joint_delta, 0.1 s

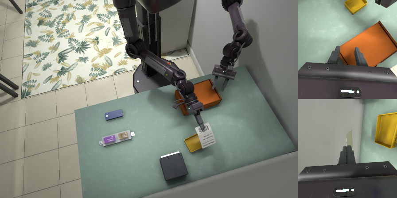R joints 21 9 -28 69 27 -21 -71, 732 -204 173, 93 -18 -31, -30 5 -95, 0. L joints 43 23 -49 77 -55 -31 -127, 606 17 158, 37 -45 -81, -78 -63 -1, 39. Torso joints 836. Base. Camera 847 -527 1070, -39 19 -90, 53 84 -6

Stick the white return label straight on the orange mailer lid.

R498505506500492502506501 L504491495496501494501500 B495532525
